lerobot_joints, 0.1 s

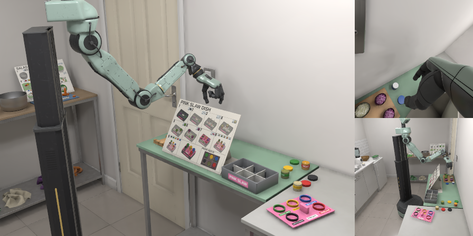R joints -26 34 88 -31 -94 48, 719 214 242, 7 3 -100, 86 -50 4, 36, tips 20 18 149, 20 93 150, 8 52 90, -13 48 80. Torso joints 771. Base. Camera 219 -1857 891, 13 93 -33, 99 -15 -4
{"j1.pos": -26.5, "j2.pos": 33.6, "j3.pos": 88.0, "j4.pos": -30.6, "j5.pos": -94.3, "j6.pos": 47.9, "grip.pos": 31, "thumb_x.pos": 19.7, "thumb_y.pos": 18.2, "thumb_z.pos": 148.7, "index_x.pos": 19.7, "index_y.pos": 93.4, "index_z.pos": 150.0, "middle_x.pos": 8.0, "middle_y.pos": 52.4, "middle_z.pos": 90.1, "ring_x.pos": -13.4, "ring_y.pos": 48.3, "ring_z.pos": 80.3, "t1.pos": 771.2, "forward.pos": 0.0, "left.pos": 0.0, "turn_left.pos": 0.0}

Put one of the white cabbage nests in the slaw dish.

{"j1.pos": -31.3, "j2.pos": 35.5, "j3.pos": 84.2, "j4.pos": -32.4, "j5.pos": -95.6, "j6.pos": 50.3, "grip.pos": 31, "thumb_x.pos": 19.8, "thumb_y.pos": 17.8, "thumb_z.pos": 148.6, "index_x.pos": 19.5, "index_y.pos": 93.0, "index_z.pos": 150.0, "middle_x.pos": 8.0, "middle_y.pos": 53.1, "middle_z.pos": 89.7, "ring_x.pos": -13.4, "ring_y.pos": 48.4, "ring_z.pos": 80.3, "t1.pos": 771.2, "forward.pos": 0.0, "left.pos": 0.0, "turn_left.pos": 0.0}
